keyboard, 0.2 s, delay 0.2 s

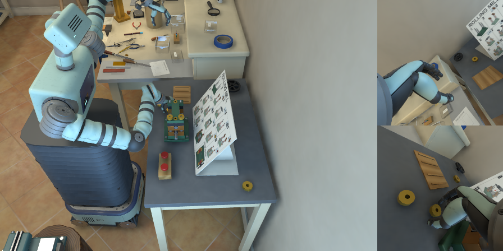R -106 1097 1074, 0 100 0, 87 0 49, 28, tips 12 12 104, 13 68 105, 5 37 62. L -138 731 1310, 0 100 0, -99 0 -14, 48, tips 13 -9 104, 17 -69 106, 4 -70 105. Base. Camera 1113, 0 75 66, 100 0 0

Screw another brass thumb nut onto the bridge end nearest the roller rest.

R> x9 thumb 0 3 0 index 0 -3 0
